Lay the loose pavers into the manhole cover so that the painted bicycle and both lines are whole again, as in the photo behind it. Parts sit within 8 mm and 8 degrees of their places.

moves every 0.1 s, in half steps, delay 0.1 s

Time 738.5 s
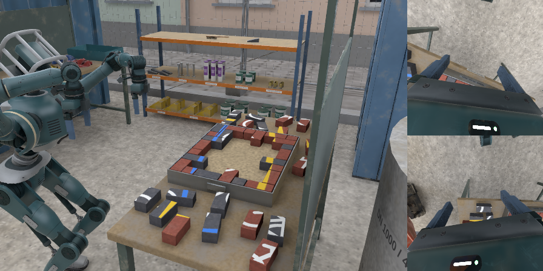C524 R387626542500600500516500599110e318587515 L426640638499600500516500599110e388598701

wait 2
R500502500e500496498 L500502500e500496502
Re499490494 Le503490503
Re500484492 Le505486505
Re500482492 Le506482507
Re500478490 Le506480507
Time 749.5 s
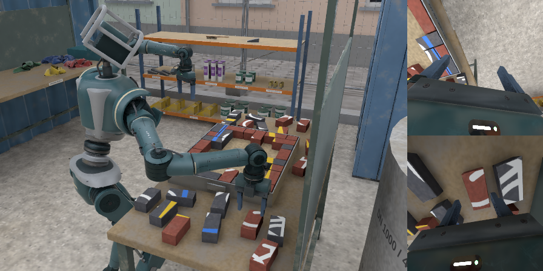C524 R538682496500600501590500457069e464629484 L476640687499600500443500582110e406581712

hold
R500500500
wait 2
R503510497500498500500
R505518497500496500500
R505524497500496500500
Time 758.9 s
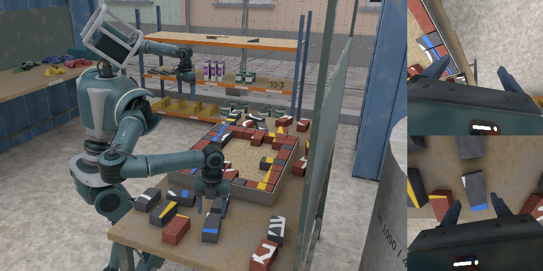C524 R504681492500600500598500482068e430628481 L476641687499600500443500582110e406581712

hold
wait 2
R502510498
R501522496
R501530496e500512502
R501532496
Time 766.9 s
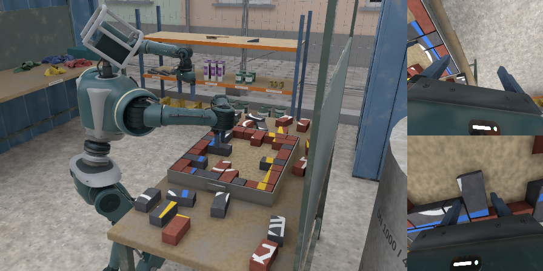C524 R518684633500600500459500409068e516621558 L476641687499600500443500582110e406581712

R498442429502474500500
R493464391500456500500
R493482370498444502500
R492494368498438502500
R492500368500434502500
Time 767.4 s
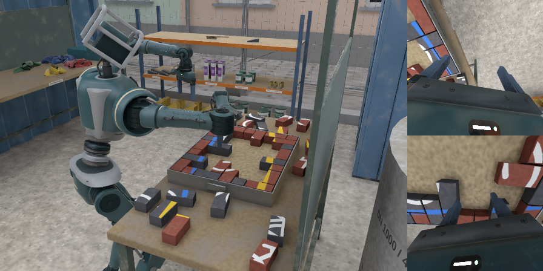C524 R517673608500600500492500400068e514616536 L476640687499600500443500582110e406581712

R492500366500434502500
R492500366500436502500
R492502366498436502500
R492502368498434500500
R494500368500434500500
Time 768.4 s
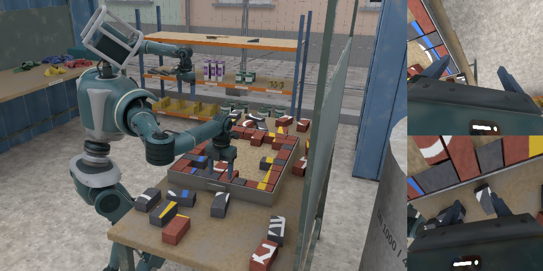C524 R514674541500600501587500450068e465615483 L476640687499600500443500582110e406582712

R497540425498476500500e452500486
R499532461498490500500
R499516488
R500506498
R500502500
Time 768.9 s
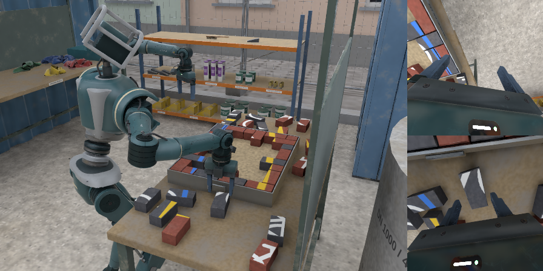C524 R513681524500600500595500470068e453615480 L476641687499600500443500582110e406581712

hold
hold
hold
R499512504500496500500
R499524506500492500500
R501532504500492500500
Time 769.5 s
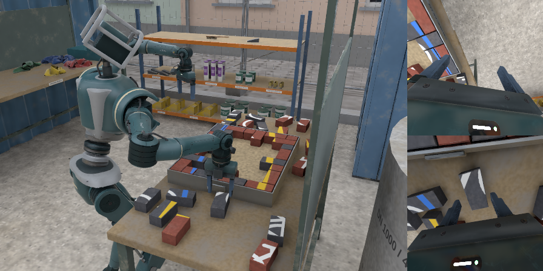C524 R513682524500600500596500471068e453615480 L476640687499600500443500582110e406581712

R502532502
R500528502500498500500
R500522500
R500514500
R500508500
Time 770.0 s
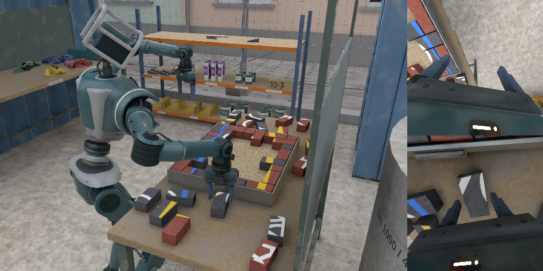C524 R513689525500600500597500475068e456614481 L476640687499600500443500582110e406581712

hold
hold
R500500500500500500473
hold
hold
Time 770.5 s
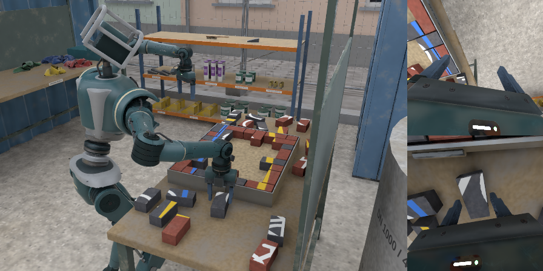C524 R513691525500600500597500475061e456614481 L476640687499600500443500582110e406581712

hold
hold
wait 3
R500466500
R501430504e483506496
R504402518500502498500e493510497
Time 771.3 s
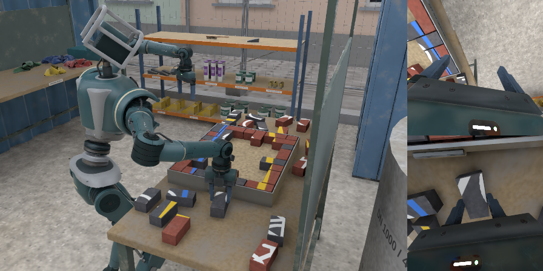C524 R513689525499600500597501475052e456614481 L476641687499600500443500582110e406581712

R504392536500510500500
R510412570500532500500
R513442602500556500500
R516472622500570500500
R516488624500574498500
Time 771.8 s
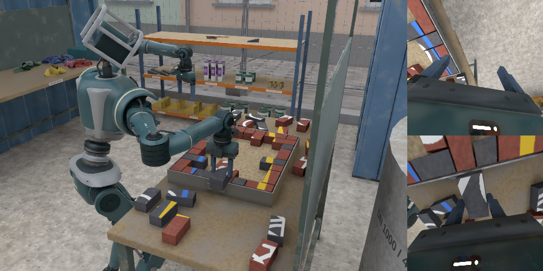C524 R515668536500600500591500459052e464615483 L476640687499600500443500582110e406581712

R516496624500576498500
R516496624500578498500
R517496625500578500500
R516496624500578500500
R516496624500578498500e583496602 Le500502500
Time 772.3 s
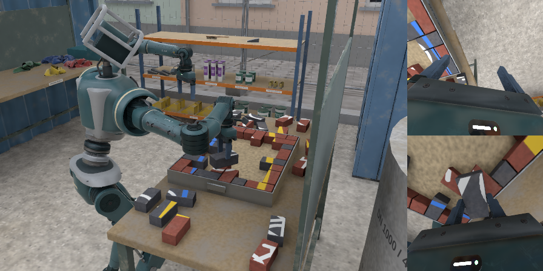C524 R519666572500600500538500408052e494615501 L476640687499600500443500582110e406581712

R516498624500576498500e574496608
R516500624500576498500e561494613
R515508620500572498500
R515518599502552498500
R511526573502530500500
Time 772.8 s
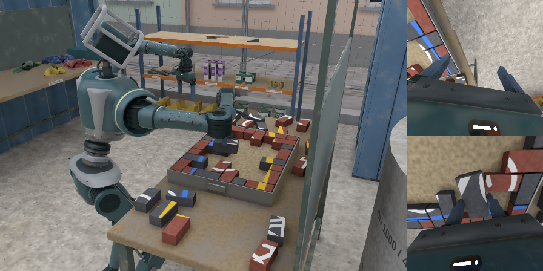C524 R523667605500600499471499404052e512615531 L476641687499600500443500582110e406581712

R507522537
R503510512
R502502500
hold
R500498498
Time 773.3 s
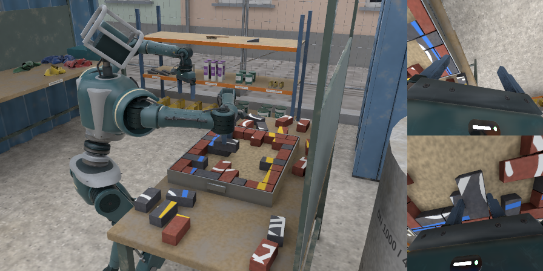C524 R524672615500600500459500409052e515617540 L476640687499600500443500582110e406581712

hold
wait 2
R500504500500502500500
R500514498
R500516498
R500514500
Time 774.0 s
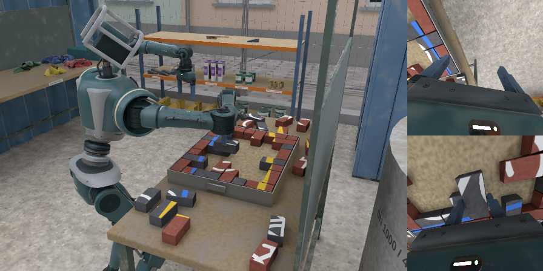C524 R524674615500600500458500409052e515617540 L476641687499600500443500582110e406581712

R500518500
R500524500
R500526500
R500524500
R498520500
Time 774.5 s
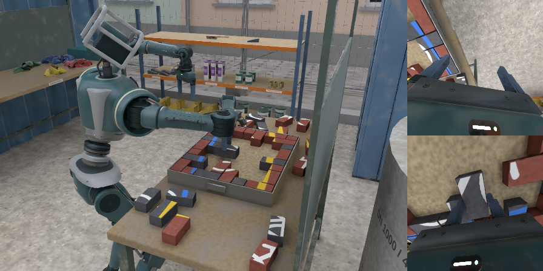C524 R525680615500600500458500409052e515620540 L476641687499600500443500582110e406581712

R498516500
R500508500
R500504500
hold
hold
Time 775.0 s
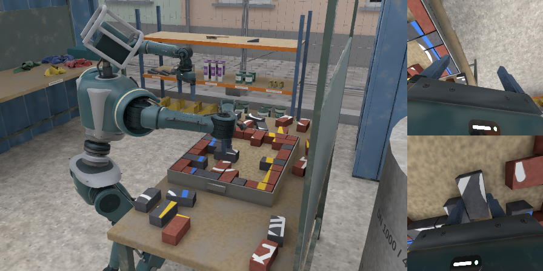C524 R525684615500600500458500409052e514622540 L476641687499600500443500582110e406581712

hold
hold
R500498500500500500516
hold
hold
hold
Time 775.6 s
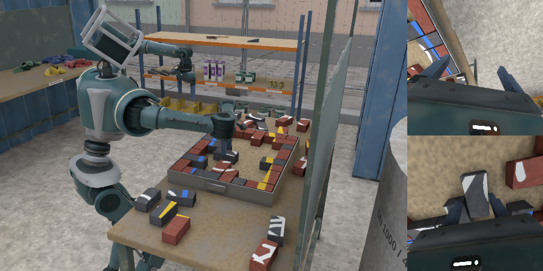C524 R525684615500600500458500409065e515622540 L476640687499600500443500582110e406581712

hold
hold
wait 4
R503494493500504500493
R508488488500508500500
R511490485500510500500
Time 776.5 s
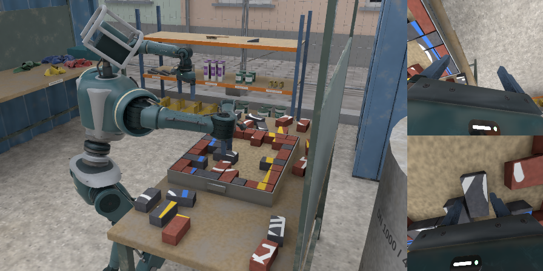C524 R525684614500600500456500410061e514622540 L476641687499600500443500582110e406581712

R511500487500510500500
R508508492
R503512497
R500518500500502500500
R500522500
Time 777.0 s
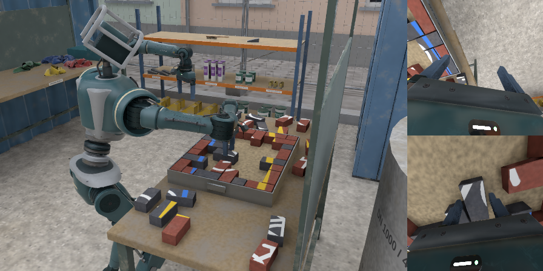C524 R527685612500600500451500413061e514622538 L476640687499600500443500582110e406581712

R500520500
R500510502
R500504502
hold
R500500500500500500480
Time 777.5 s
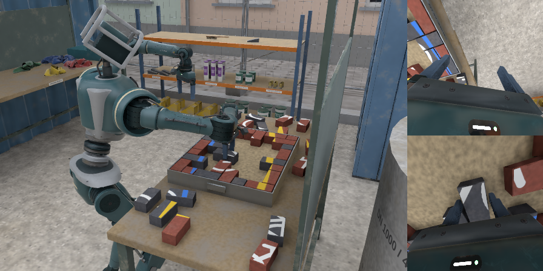C524 R527688612500600500450500413061e514623538 L476640687499600500443500582110e406581712

hold
hold
R500500500
R500500500500498500500
R502500502500494500500
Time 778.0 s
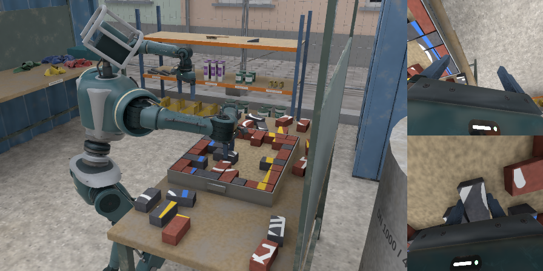C524 R527688612500600500451500413052e514623538 L476640687499600500443500582110e406581712

R503500505500490500500
R504498507500488500500
R502498508500490498500
R501500506500494500500
R500500502500498500510
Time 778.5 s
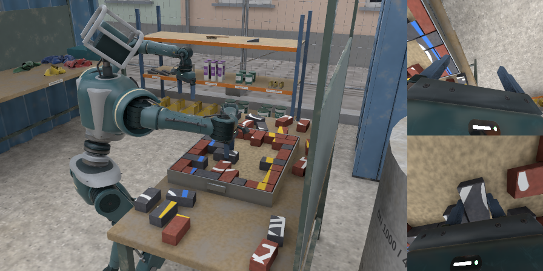C524 R527688613500600500458500409052e514623539 L476641687499600500443500582110e406581712

R500500500500500500508
hold
hold
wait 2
R501466496e501478494
R503434487500502500508
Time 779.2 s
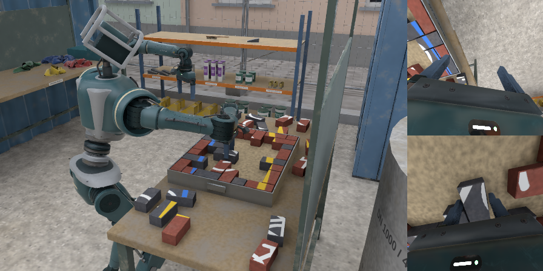C524 R527688613500600500458500409060e514623540 L476641687499600500443500582110e406581712

R511428450500510500500
R520446409500520500500
R526470383500532500500
R529488376500542500500
R529498376500546502500
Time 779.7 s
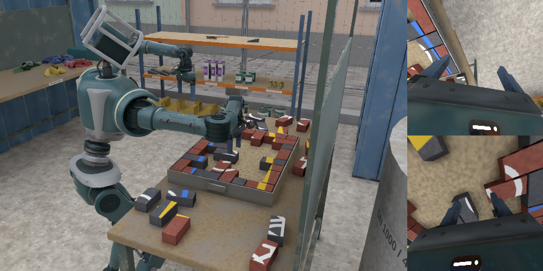C524 R532674593501600500443501418068e509617524 L476640687499600500443500582110e406582712

R529500376500546502500
R529500374498544500500
R529500374498544500500
R529500374500546500500
R529500376500546500500
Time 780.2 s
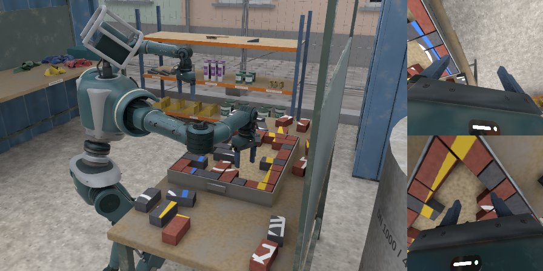C524 R540673560500600500414500449068e495616503 L476640687499600500443500582110e406582712

R529500376498546500500
R529502374498546500500
R529502374500544500500
R529500376500544498500
R529500376498544498500
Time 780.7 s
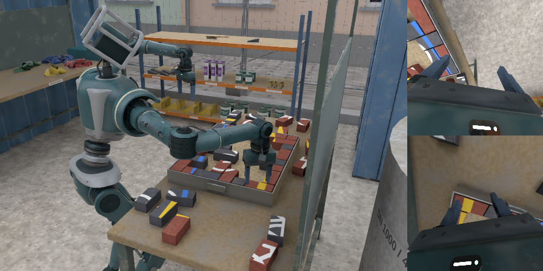C524 R548674526500600501401500488068e482615492 L476640687499600500443500582110e406582712

R529502376498544500500
R529508376500544500500
R528516381500538500500
R525528402498526498500
R517538432498514498500
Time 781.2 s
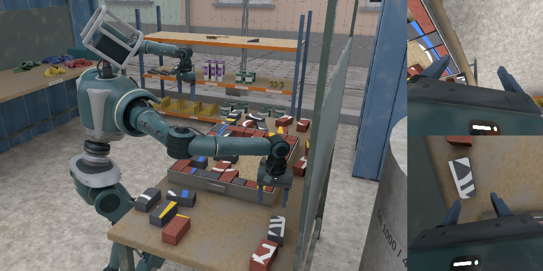C524 R556676494500600501404499526068e480615491 L476640687499600500443500582110e406582712

R510532465
R504518489
hold
hold
hold
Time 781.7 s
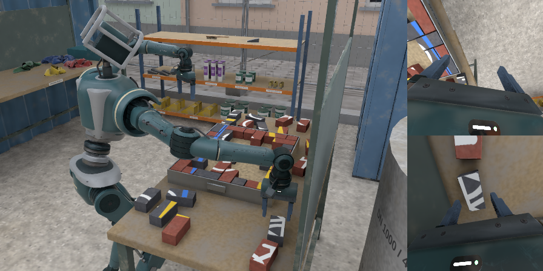C524 R557681487500600500405500530068e483615493 L476640687499600500443500582110e406582712

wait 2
R504512501500498500500
R509522502
R509532502500498500500
R506534499500498500500
R502528500
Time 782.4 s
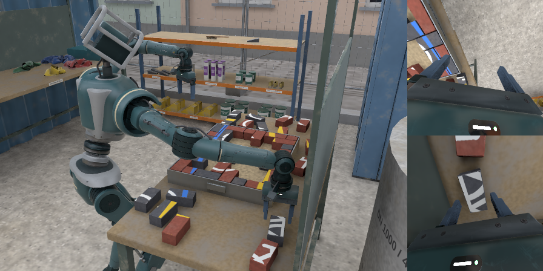C524 R559685488500600500404500529068e485616494 L476640687499600500443500582110e406582712

R500520500
R500514500
R500508500
hold
hold
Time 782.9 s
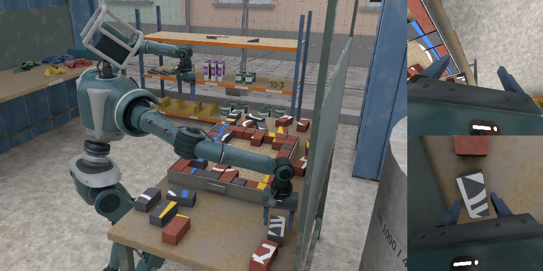C524 R559690488500600500404500528068e487617495 L476640687499600500443500582110e406582712

R500500500500500500473
hold
hold
hold
hold
hold
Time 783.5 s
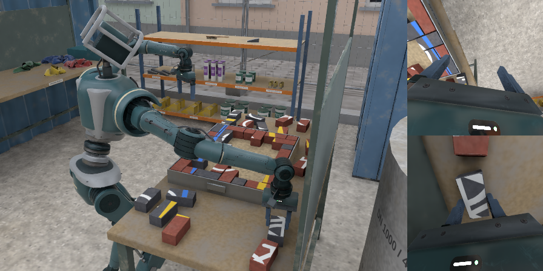C524 R559691488500600500404500528052e487617495 L476640687499600500443500582110e406582712

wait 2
R500466500
R500432502
R498400517500498500500
R494390538500492500500
R492410572500472500500
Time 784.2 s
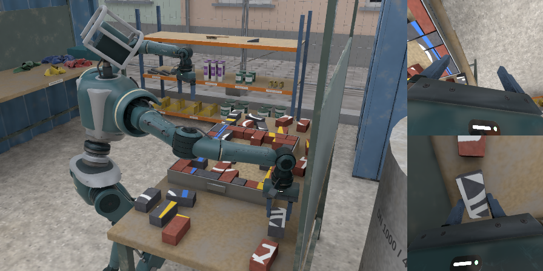C524 R559679489500600500404500528052e484615494 L476640687499600500443500582110e406582712

R486444602502452500500
R485472621502432500500
R482488625500422500500
R482496627500416502500
R482498627500416502500
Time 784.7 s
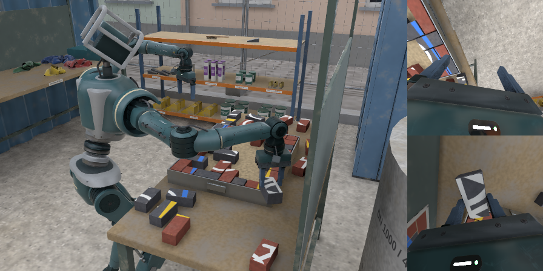C524 R555665514501600499402500481052e483614493 L476640687499600500443500582110e406582712

R484496627502416500500
R484496627502416500500
R484496625500418500500
R484498625500418500500e548504548 Le500500500
R484496625500418502500
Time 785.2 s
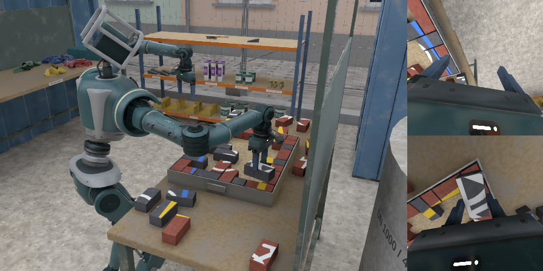C524 R551665548500600500443500418052e493617501 L476640687499600500443500582110e406582712

R484494625502418500500
R484496625502416500500
R484496625500416500500
R484496625500418500500
R484496625500418500500e544500593
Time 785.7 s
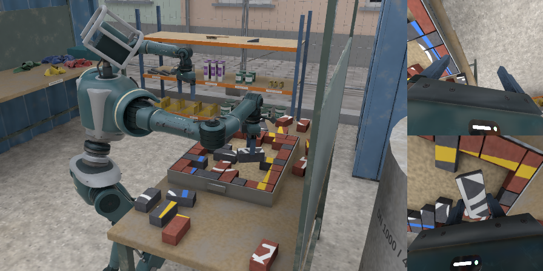C524 R546666581500600500517500401052e506618518 L476640687499600500443500582110e406582712

R484496625500418500500e536498594
R484496625500418500500e532496603
R484500625502424500500
R484506619502434500500
R486516600502456500500
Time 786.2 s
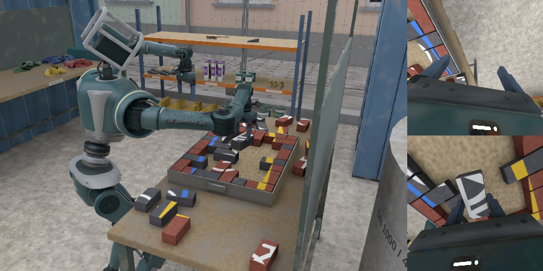C524 R542666615500600500579500439052e516619545 L476641687499600500443500582110e406583712

R488526573500476500500
R494522538
R498512511
R502504498
hold
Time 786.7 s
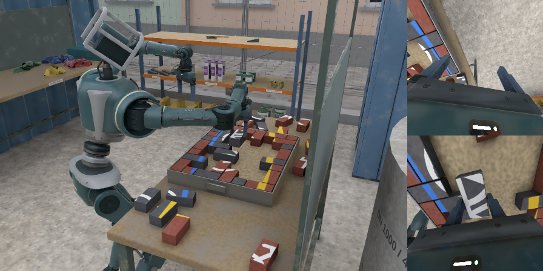C524 R539671631500600500591500458052e516621560 L476641687499600500443500582110e406582712

R500496500
hold
hold
R498504498
R497514497
R497518497
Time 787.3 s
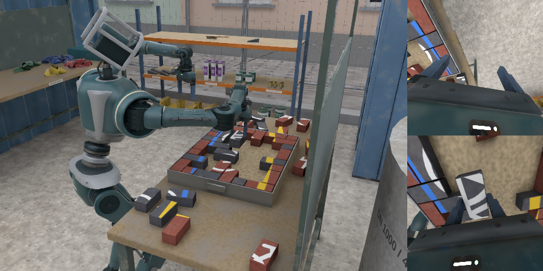C524 R539673631500600500591500458052e516621559 L476641687499600500443500582110e406582712

R500516498
R500518500
R500524500
R500526500
R500524498
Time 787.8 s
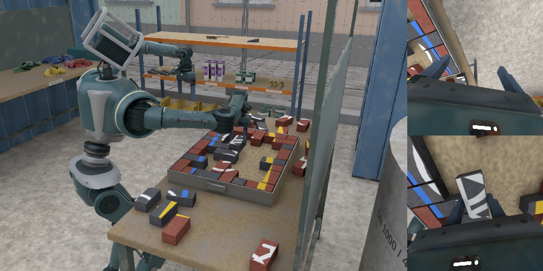C524 R539679631500600500591500458052e516624559 L476641687499600500443500582110e406582712

R500520500
R500516500
R498510500
R498504500
hold
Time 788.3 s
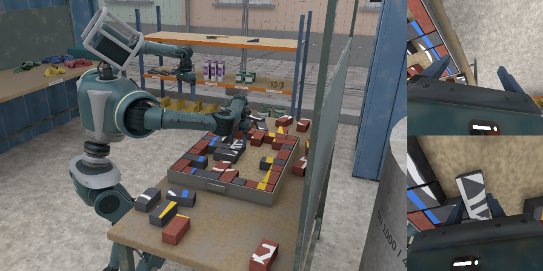C524 R539685631500600500591500458052e516626559 L476641687499600500443500582110e406582712

hold
R500500500500500500516
hold
hold
hold
hold
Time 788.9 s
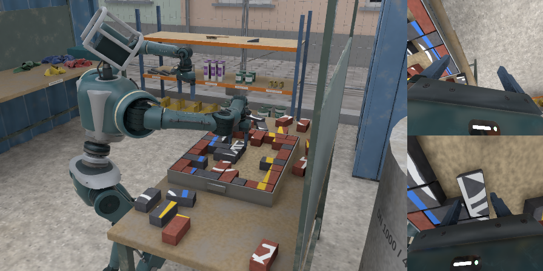C524 R539685631500600500591500458068e516627559 L476640687499600500443500582110e406582712

R500500498
hold
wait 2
R499470488
R499444469
R503444432
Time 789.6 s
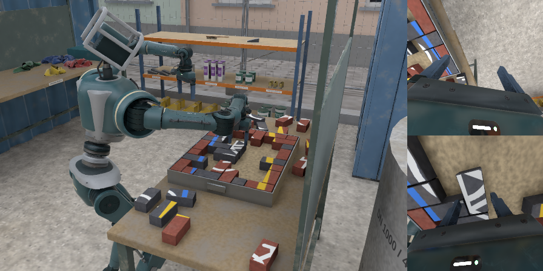C524 R539681629500600500591500458068e516626558 L476641687499600500443500582110e406582712

R503464397500502500500
R502480376
R501492372500502502500
R501500372500504502500
R503500372
